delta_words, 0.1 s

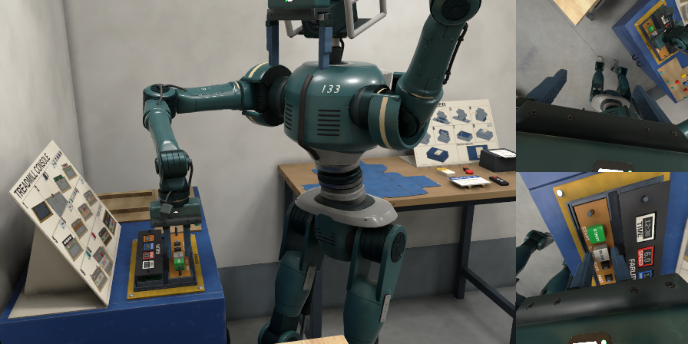R -192 520 1072, 0 100 0, -98 0 -19, 29. L 72 86 973, 0 100 0, -72 0 70, 110. Base. Camera 1472, -1 30 96, 100 2 0

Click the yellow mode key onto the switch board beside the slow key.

R left 6 up 21 away 19 tipaway 0 L right 0 B500500500
